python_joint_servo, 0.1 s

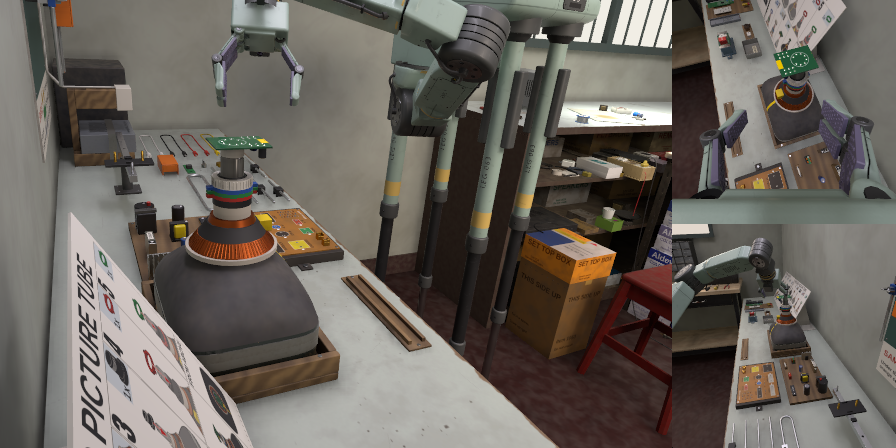R joints -54 116 69 103 103 113 -96, 754 87 1089, 42 53 -74, 78 -62 0, 91. Torso joints 591. Base. Camera 1225 697 1209, -68 -63 -38, -70 71 8
arm.servo_j([-0.934, 2.017, 1.201, 1.806, 1.795, 1.965, -1.679])
arm.gripper.move(0.091)
torso.move(0.591)
base.move(0.000, 0.000, 0.000)

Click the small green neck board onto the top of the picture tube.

finish()
